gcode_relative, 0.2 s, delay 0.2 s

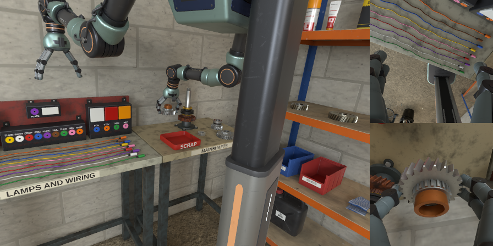R 518 -341 133, 29 -16 -94, 56 83 4, 83, tips 0 -52 145, 12 48 147, -12 50 147. L 607 186 339, 0 0 -100, 0 -100 0, 126, tips 0 75 145, 12 -74 147, -12 -74 147. Base. Camera -284 598 449, 56 -77 -30, -80 -60 6

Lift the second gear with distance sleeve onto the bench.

T1 G91 G1 X0.1 Y3.4 Z-26.3 A0.0 B0.1 C-0.3 S68.7
